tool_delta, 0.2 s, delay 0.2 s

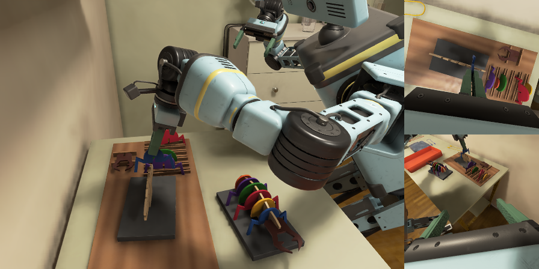R 181 251 1098, -44 60 -66, -87 -13 47, 110. L -111 369 590, -32 95 -5, -17 0 99, 4. Base. Camera 519, 0 49 87, 100 -1 0

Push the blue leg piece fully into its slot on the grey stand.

L516421512497500510496 B500500500
